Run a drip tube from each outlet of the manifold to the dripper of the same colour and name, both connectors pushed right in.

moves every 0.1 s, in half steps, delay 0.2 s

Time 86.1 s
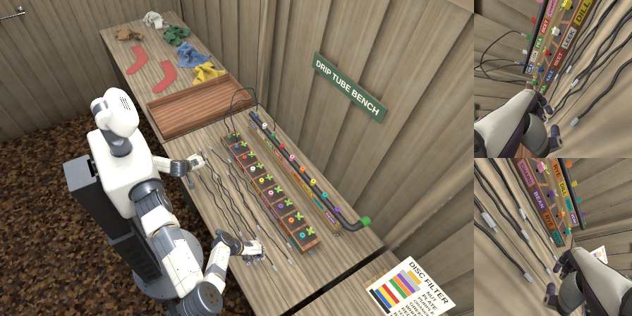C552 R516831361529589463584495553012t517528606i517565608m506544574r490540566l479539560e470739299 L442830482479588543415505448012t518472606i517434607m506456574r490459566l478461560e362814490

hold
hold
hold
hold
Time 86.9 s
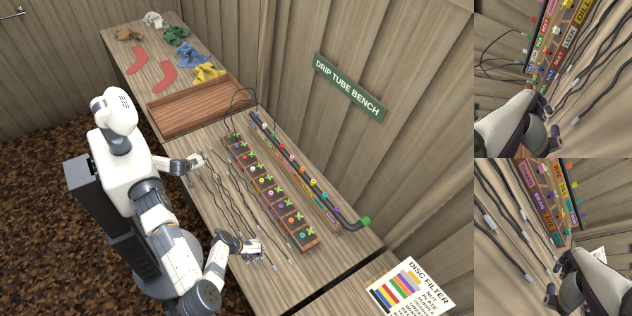C552 R515830362529588463584495553012t517528606i517565608m506544574r490540566l479539560e470740300 L441831484480588542415505448012t518472606i517434607m506456574r490459566l478461560e362814491

R501556503 L503556499
R500552504 L500552500500502500500
R498544504 L500546500
R499534502500502500500 L500534500
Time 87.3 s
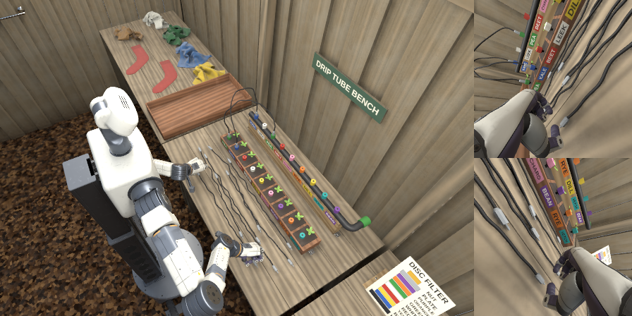C552 R515841362529588463584495553012t517528606i517565608m506544574r490540566l479539560e471748302 L442841483480588543414505449012t518472606i517434607m506456574r490459566l478461560e357815487

R498526499 L500526500
R500514500 L500514500
hold
hold
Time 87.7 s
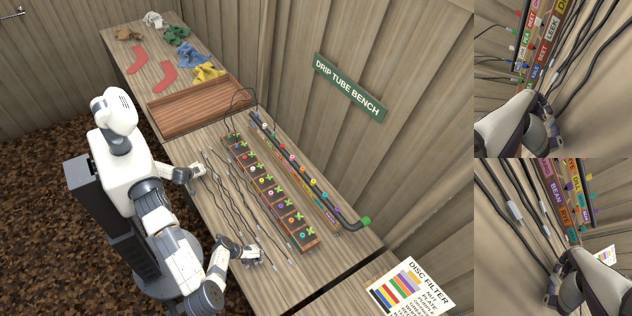C552 R515848363528588462585495553012t517528606i517565608m506544574r490540566l479539560e471754304 L442848483480588543414505449012t518472606i517434607m506456574r490459566l478461560e356814488

R501502498t501504500i501495500 Lt500496500i500505500
L499500502
Ri500495499 Li501505500
Rt500502500i500495500 L502500501t500498500i501505500
